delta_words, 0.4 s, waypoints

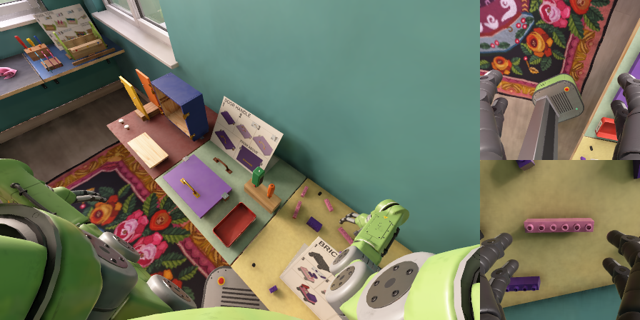R 525 900 220, 0 100 0, -51 0 86, 108, tips 19 -62 146, 18 62 147, -18 62 146, -18 -61 147. L -531 627 206, 0 100 0, 51 0 86, 126, tips 18 74 147, 18 -74 147, -18 -74 147, -18 74 147. Base. Camera 955, 0 82 57, 100 0 0

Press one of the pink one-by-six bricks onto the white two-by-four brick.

R left 3 down 30 near 2 tipaway 0 close 5t500504500i500497500m500497500r500502500 L right 0 B500500500
